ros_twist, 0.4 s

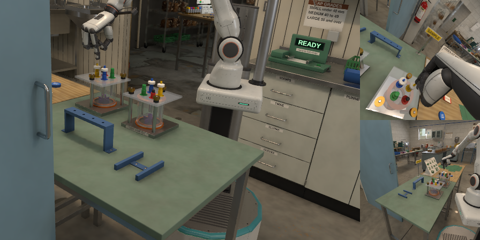R 262 -562 241, 3 0 -100, 87 -50 3, 0, tips 31 63 114, 25 67 176, 9 62 106, -14 57 94, -31 55 85. Base. Camera 1745 92 611, -92 -16 -37, -21 97 11

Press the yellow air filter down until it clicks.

twist: {linear: {x: -0.010, y: -0.001, z: -0.020}, angular: {x: -0.16, y: -0.58, z: 0.03}}
gripper: {position: 0.000}
thumb: {thumb_x: 0.000, thumb_y: 0.000, thumb_z: 0.000}
index: {index_x: 0.000, index_y: 0.000, index_z: 0.000}
middle: {middle_x: 0.000, middle_y: 0.000, middle_z: 0.000}
ring: {ring_x: 0.000, ring_y: 0.000, ring_z: 0.000}
little: {little_x: 0.000, little_y: 0.000, little_z: 0.000}
cmd_vel: {linear: {x: 0.000, y: 0.000}, angular: {z: 0.000}}
